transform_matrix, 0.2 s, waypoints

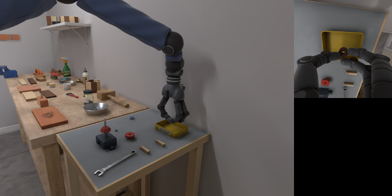R 724 -769 56, -1 1 -100, -52 -86 -1, 10, tips 0 -20 159, 15 21 161, -15 4 157. Base. Camera -61 -886 405, 92 27 -29, 29 -96 1
matrix: 0.856 -0.517 -0.006 0.724 -0.517 -0.856 0.010 -0.769 -0.011 -0.006 -1.000 0.056; gripper: 0.010; thumb: 0.000 -0.020 0.159; index: 0.015 0.021 0.161; middle: -0.015 0.004 0.157
base: 0.000 0.000 0.000

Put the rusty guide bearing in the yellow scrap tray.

matrix: 0.857 -0.516 0.003 0.732 -0.516 -0.857 0.006 -0.777 0.000 -0.006 -1.000 0.050; gripper: 0.000; thumb: 0.000 -0.014 0.156; index: 0.015 0.012 0.157
